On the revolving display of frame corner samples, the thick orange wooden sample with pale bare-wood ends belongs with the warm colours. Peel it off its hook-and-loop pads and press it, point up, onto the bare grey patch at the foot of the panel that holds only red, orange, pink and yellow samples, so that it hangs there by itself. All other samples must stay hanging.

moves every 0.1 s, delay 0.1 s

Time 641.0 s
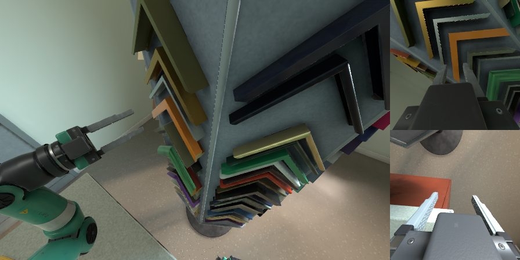C546 R538728249500600500583500445080e528623207 L469562320576500565546571446037e423620266

L537496527
L530499524
L523500519500499501500
L515500513
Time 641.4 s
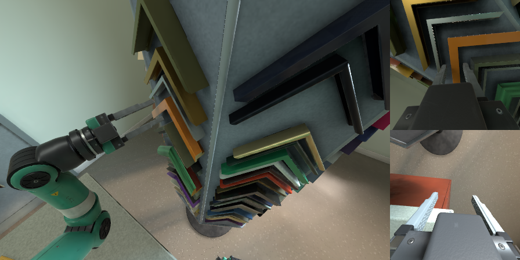C546 R538728249500600500583500445080e528623207 L480560328576500565546570446037e432618271

L510500508
L505500505
hold
hold
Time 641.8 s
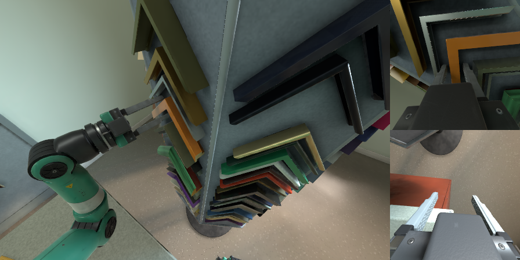C546 R538728249500600500583500445080e528623207 L485560332576500565546571446037e436616272

L500500500500500500463
hold
hold
hold
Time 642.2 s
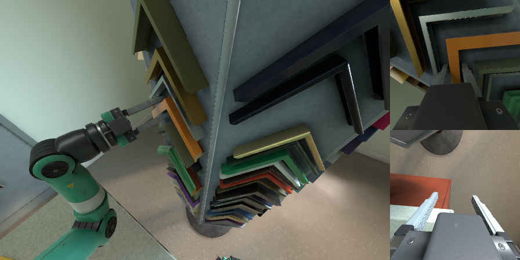C546 R538728249500600500583500445080e528623207 L485560332576500565546571446019e436616272

hold
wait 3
L498500498500498500500
L495500495500495500500
L489500489500493500500
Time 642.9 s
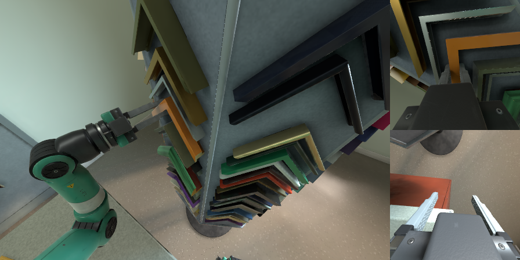C546 R538728249500600500583500445080e528623207 L484560331574500567547571447019e436617271

L484500485500493499500
L478500481500497499500
L474500478500501500500
L471500476500505500500
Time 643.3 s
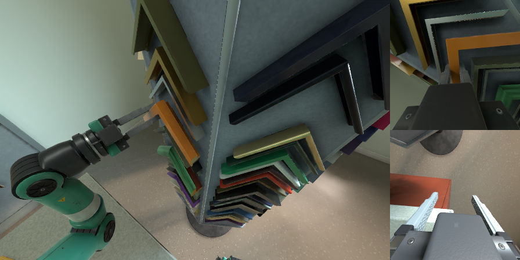C546 R538728249500600500583500445080e528623207 L479560326571500571550571450019e435618270

L469502475500508500500
L470513479502509499500
L471527484505509497500
L471541487507507493500
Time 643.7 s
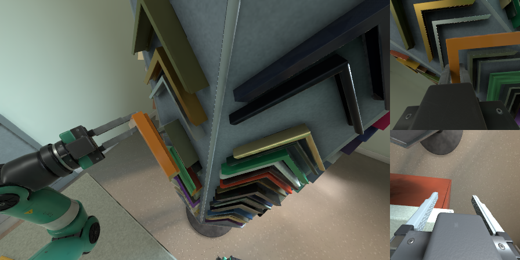C546 R538728249500600500583500445080e528623207 L468564318577498564546571447019e423623263

L468550487509504489500
L468555486510499486500
L469559485511495484500
L473561485511491484500
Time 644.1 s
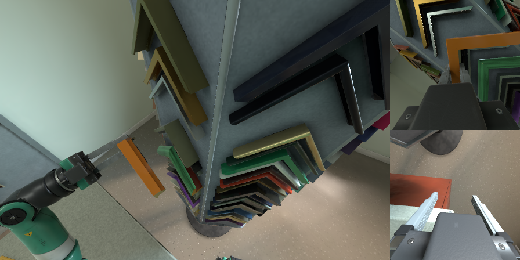C546 R538728249500600500583500445080e528623207 L457582313577480561555570454019e427635236

L477563485510488484500
L483565485509486484500
L487566484508485484500
L491566482507483484500
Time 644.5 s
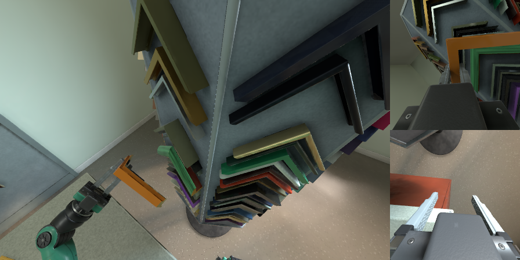C546 R538728249500600500583500445080e528623207 L451600309564462566571563468019e436637217

L493565481506482485500
L495564479504480486500
L496564478502479486500
L497564477498478488500
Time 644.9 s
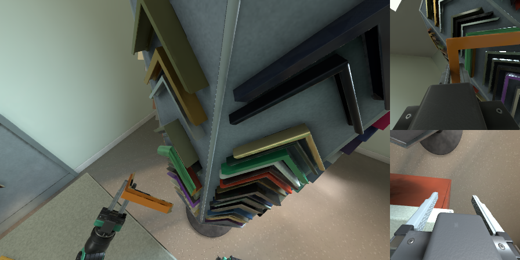C546 R538728249500600500583500445080e528623207 L449624301538446575587548491019e439634202

L497564477495479491500
L499561477491481496500
L500556479490483500500
L503549481488486504500
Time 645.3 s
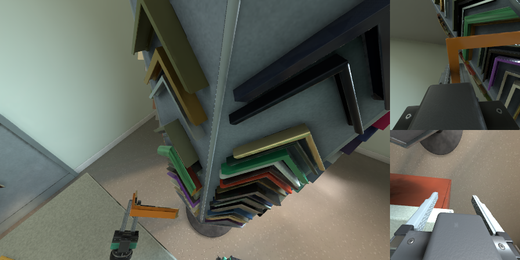C546 R538728249500600500583500445080e528623207 L449644293516449584591541507019e429634200

L506543483488489506500
L510538484487491509500
L514534484487493511500
L517531484486495512500
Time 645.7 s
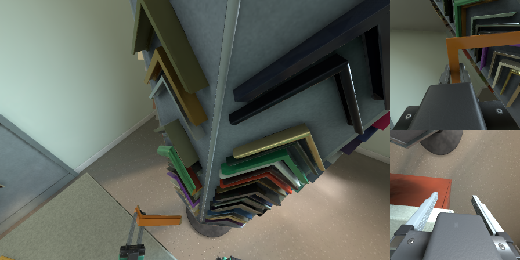C546 R538728249500600500583500445080e528623207 L452658287510462592586550511019e418634207

L521528484486496513500
L524526482485497513500
L527524478484496513500
L529524473482494512500
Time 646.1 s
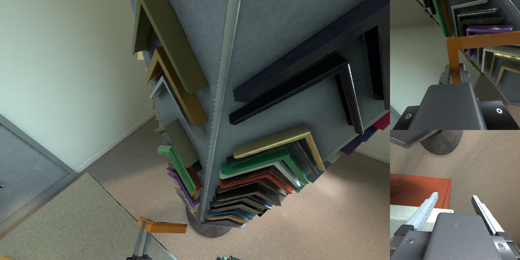C546 R538728249500600500583500445080e528623207 L458666282510477597578562507019e414634217

L526521472482492509500
L522517474484492506500
L514510482489494503500
L508505491494496501500
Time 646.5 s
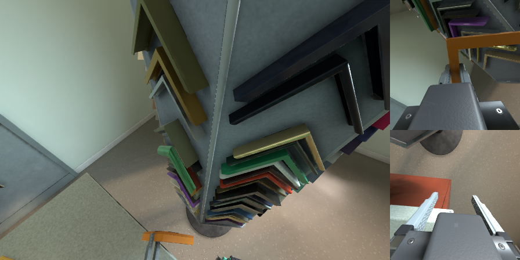C546 R538728249500600500583500445080e528623207 L466672274504497600571571500019e420635224

hold
L501500499
hold
hold
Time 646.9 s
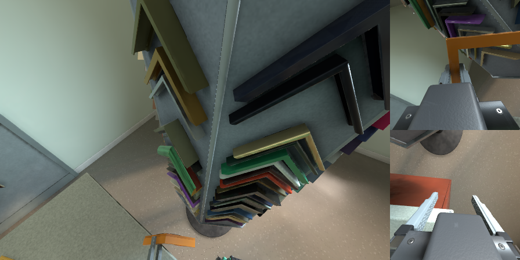C546 R538728249500600500583500445080e528623207 L467673272501500600570571499019e423636224

B500499501
B502495503
B504489506
B506482509
B508475513
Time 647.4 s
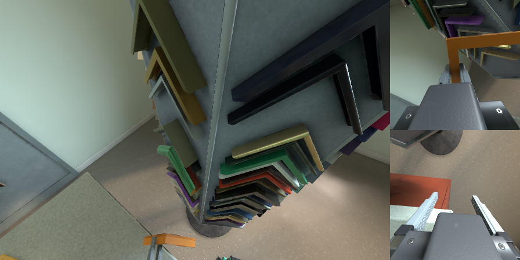C546 R538728249500600500583500444080e528623207 L467673272501500600570571499019e423636224

B511469517
B513464521
B515458524
B517453526
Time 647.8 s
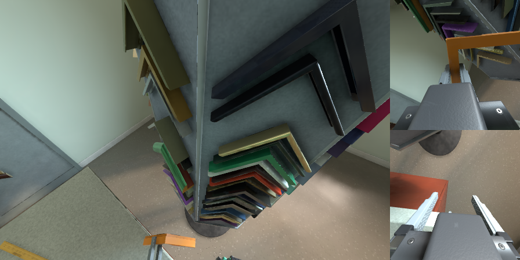C546 R538728249500600500583500445080e530623207 L467673272501500600570571499019e425636223

B519448528
B520445531
B521441533
B523438535
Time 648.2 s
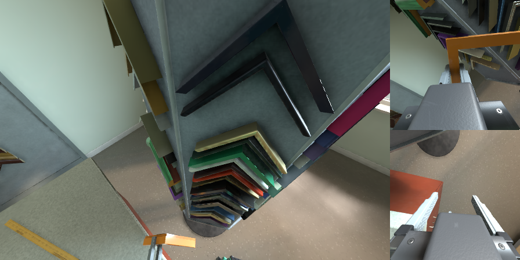C546 R538728249500600500583500445080e528623207 L467673272501500600570571499019e423636224

B524435536
B524434537
B525433538
B525432538
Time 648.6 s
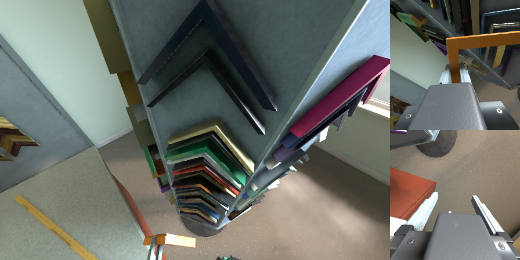C546 R538728249500600500583500445080e531623207 L467673272501500600570571499019e426636222

B525432538
B525433538
B525435537
B524437536
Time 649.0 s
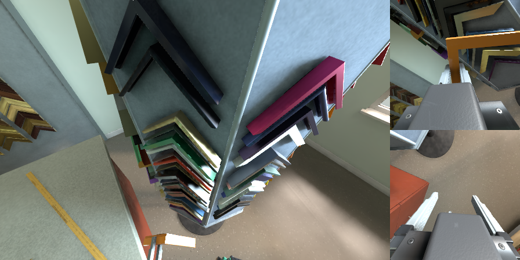C546 R538728249500600500583500445080e531623207 L467673272501500600570571499019e426636222

B522439534
B521442532
B519446530
B518450528
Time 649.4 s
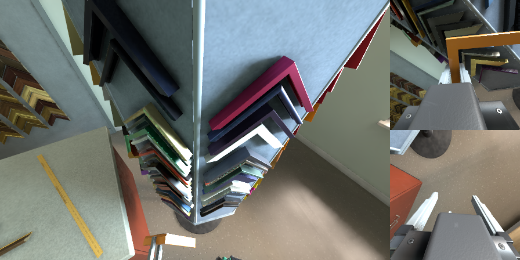C546 R538728249500600500583500445080e530623207 L467673272501500600570571499019e426636223

B516455525
B514461522
B512466519
B510472516
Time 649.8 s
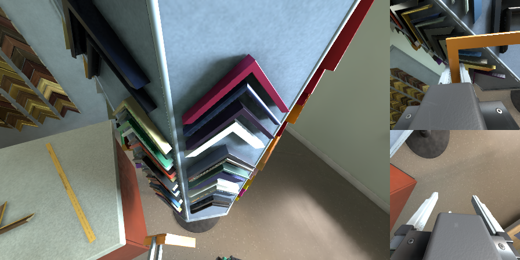C546 R538728249500600500583500445080e529623207 L467673272501500600570571499019e425636223

B507478512
B505485508
B503491505
hold
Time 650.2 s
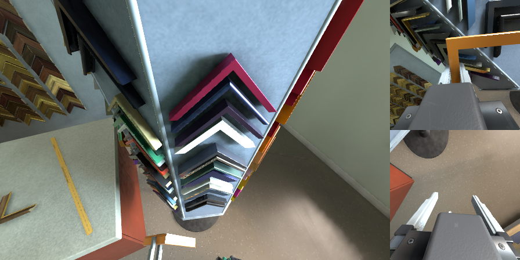C546 R538728249500600500583500445080e528623207 L467673272501500600570571499019e423636224

B503496502
B507491505
B511485508
B515479511
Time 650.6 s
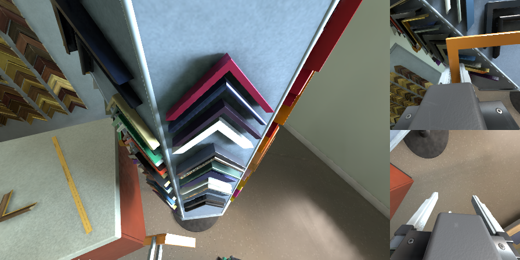C546 R538728249500600500583500445080e529623207 L467673272501500600570571499019e424636224

B518474514
B522469517
B526465520
B530461522
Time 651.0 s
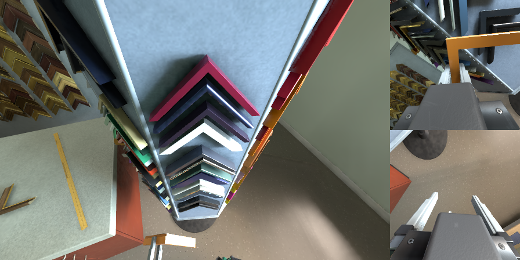C546 R538728249500600500583500445080e530623207 L467673272501500600570571499019e425636224

B532457524
B534454526
B537451528
B540448530
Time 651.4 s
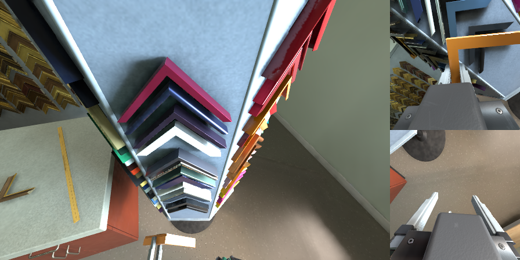C546 R538728249500600500583500445080e528623207 L467673272501500600570571499019e423636224

B541445531
B542444532
B543443532
B544442532
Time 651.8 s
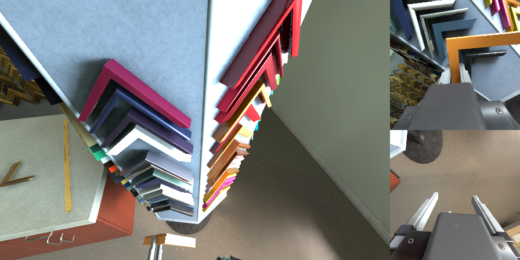C546 R538728249500600500583500445080e532623208 L467673272501500600570571499019e427636224

B544442533
B544443533
B543444532
B542444531
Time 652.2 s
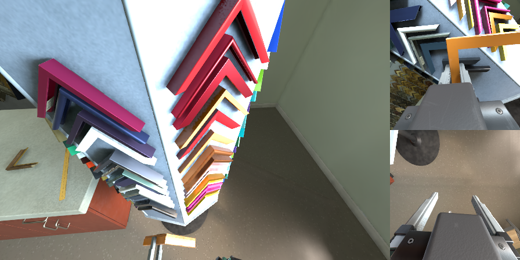C546 R538728249500600500583500445080e531623208 L467673272501500600570571499019e427636223

B540446530
B539449529
B537452528
B534455526
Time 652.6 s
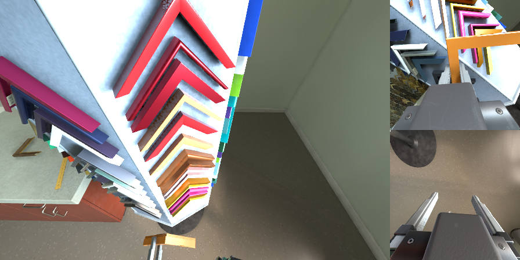C546 R538728249500600500583500445080e528623207 L467673272501500600570571499019e423636224

B531458523
B528462521
B524466519
B521471516
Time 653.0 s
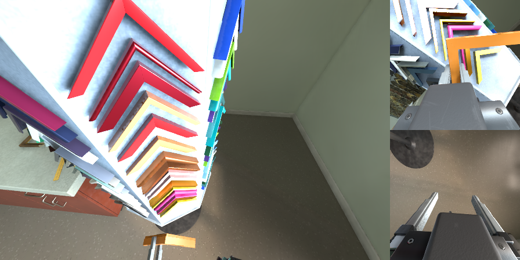C546 R538728249500600500583500445080e530623207 L467673272501500600570571499019e425636224

B517476513
B514482510
B510487508
B506492505
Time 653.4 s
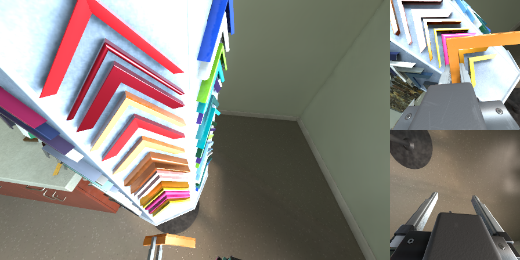C546 R538728249500600500583500445080e528623207 L467673272501500600570571499019e423636224

hold
hold
hold
R500502500e500502500 L500502500
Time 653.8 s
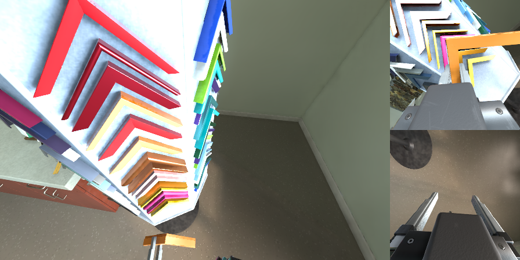C546 R538728249500600500583500445080e528623207 L467673272501500600570571499019e423636224

R500505500e500505500 L500505500e500505500
R500511500e500511500 L500511500e500511500
R500517500e500517500 L500516500e500517500
R500523500e501521502 L500522500e500523500
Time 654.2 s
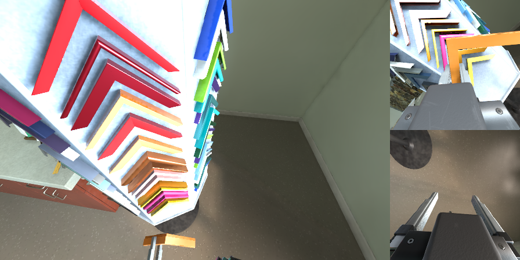C546 R538728249500600500583500445080e528624207 L467673272501500600570571499019e423637224

R500528501e503517511 L500528500e502526499
R500533501e504513518 L500533500e504528498
R500533501e504517514 L500533500e504529499
R500532500e502523507 L500532500e502529499
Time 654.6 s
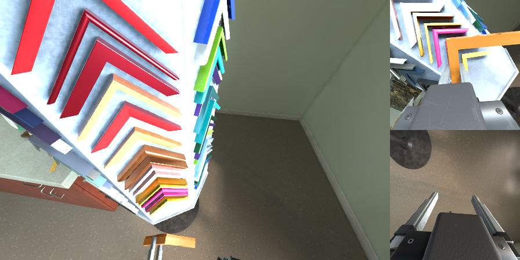C546 R538729249500600500583500445080e528621210 L467674272501500600571571499019e424636224

R500530500e501528501 L500529500e500529500
R501530501e500529500 L500530500e500529500
R501530501e500529500 L500530500e500529500
R500530501e500529500 L500530500e500529500
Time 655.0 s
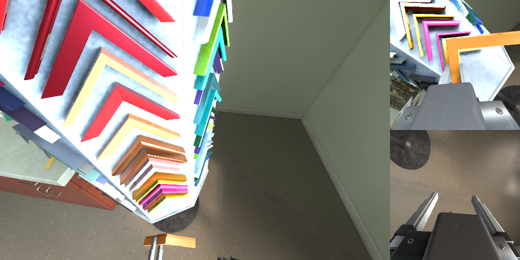C546 R538729249500600500583500445080e529620212 L467675272501500600570571499019e424636224

R500530501e500529500 L500529500e500529500
R500530501e500529499 L500529500e500529500
R500530501e500530499 L500529500e500529500
R500531501e500529499 L500530500e501529500
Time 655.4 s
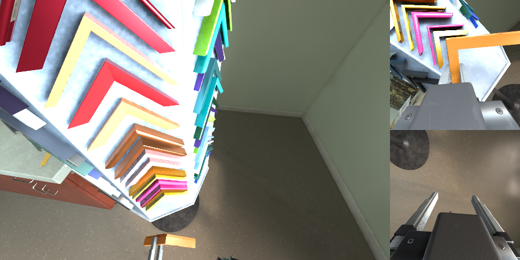C546 R538729249500600500583500445080e529619212 L467675272501500600570571499019e424636224

R500531500e500529500 L500530500e500529500
R500530500e500529500 L500529500e500529500
R500529501e500529499 L500529500e499529500
R500529501e500530499 L500529500e499529500
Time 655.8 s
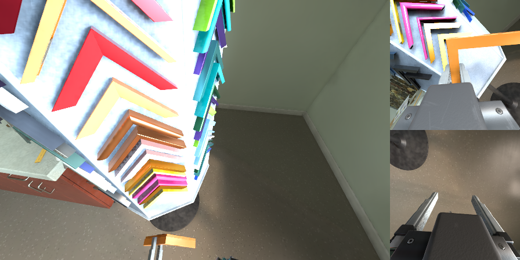C546 R538729249500600500583500445080e529619212 L467675272501500600570571499019e424636223

R500530501e500530499 L500529500e500529500
R500531500e500529500 L500530500e500529500
R500530500e500529500 L500529500e500529500
R500528500e500531497 L500528500e499529500
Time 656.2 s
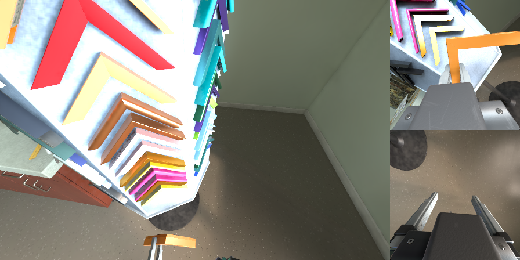C546 R538729249500600500583500445080e529621212 L467675272501500600570571499019e424637224

R501525501e497538487 L500524500e497527501
R500520500e496539482 L500519500e496524501
R500514499e497528486 L500513500e497517501
Re498514493 L500507500
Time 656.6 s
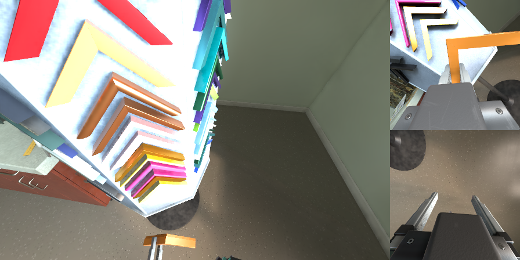C546 R538728249500600500583500445080e528622209 L467674272501500600570571499019e423636224

hold
hold
L500501500
hold
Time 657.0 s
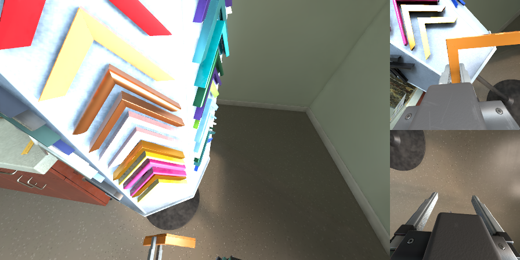C546 R538728249500600500583500445080e528623207 L467673272501500600570571499019e423636224

hold
L499502516500493500500
L497504532500486500500
L496505544500480500500
L496506547500478500500
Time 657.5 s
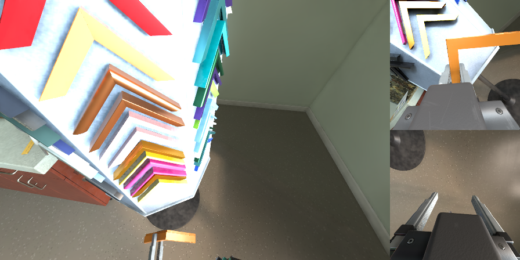C546 R538728249500600500583500445080e528623207 L467674276494500600570571504019e426636222

L496506548500478499500
L495506547500479499500
L492504544499485499500
L489502539499492500500
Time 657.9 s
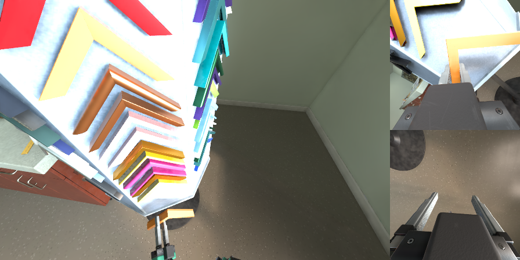C546 R538728249500600500583500445080e528623207 L466676292470499595567571522019e442636222

L489501531
L490501524
L493501520
L493500517
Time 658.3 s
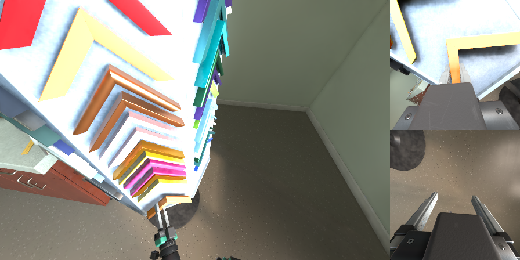C546 R538728249500600500583500445080e528623207 L462676304463500593566571526019e447636226

L495500511
L497500506
hold
R499500503
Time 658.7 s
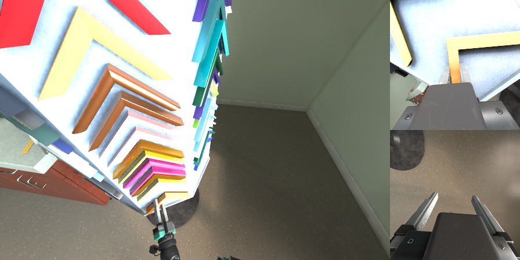C546 R538728248500600500583500445080e528623207 L461676307463500593566571526019e446635227

hold
hold
hold
L499500504
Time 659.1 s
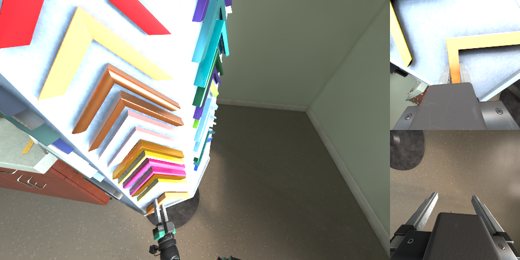C546 R538728248500600500583500445080e528623207 L461676307463500593566571526019e446635227

L500500503500500500525
hold
hold
hold
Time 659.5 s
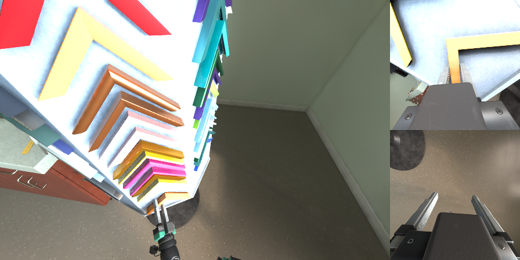C546 R538728249500600500583500445080e528623207 L461676307463500593566571526037e447635227

hold
hold
L501500498
L504500489
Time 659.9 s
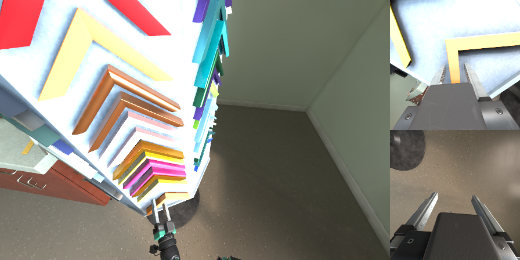C546 R538728249500600500583500445080e528623207 L461676307463500593566571526044e447635227

L509499476
L515497461
L519493450500500500536
L522488444
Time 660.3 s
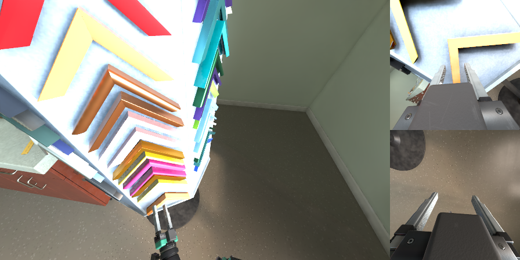C546 R538728249500600500583500445080e528623207 L465675297463500593566571526044e446636224

L521485445
L515488461
L507493479
hold
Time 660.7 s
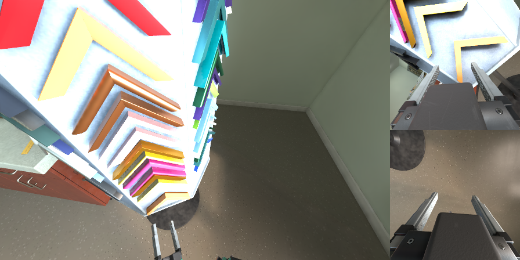C546 R538728249500600500583500445080e528623207 L471671282464500593566571526080e446636221

hold
hold
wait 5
L501500500
hold
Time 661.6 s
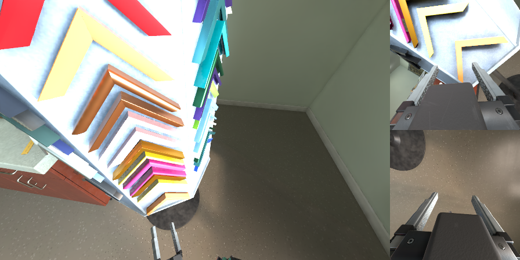C546 R538728249500600500583500445080e528623207 L471671282463500593566571526080e447636220

hold
hold
hold
hold
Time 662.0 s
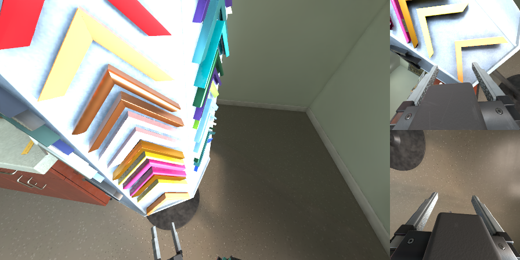C546 R538728249500600500583500445080e528623207 L471671282463500593566571526080e447636220

hold
hold
hold
hold
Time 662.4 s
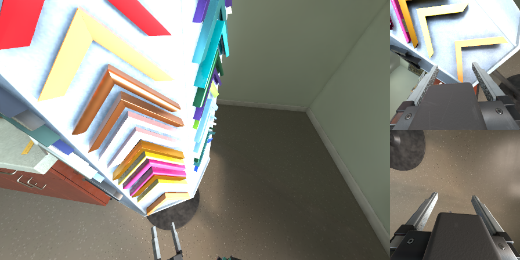C546 R538728249500600500583500445080e528623207 L471671282463500593566571526080e447636220

done
